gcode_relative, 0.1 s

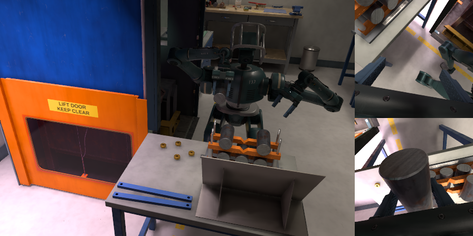R 381 -100 979, 36 0 -93, 0 100 0, 61. L 333 218 905, 23 -47 -85, -90 -44 0, 110. Base. Camera 1804 -14 1621, -85 -19 -49, -23 97 3

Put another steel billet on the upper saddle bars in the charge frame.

T1 G91 G1 X0.0 Y0.0 Z0.0 A0.0 B0.0 C0.0 S51.2
M100 (base) 7.3 10.1 2.4
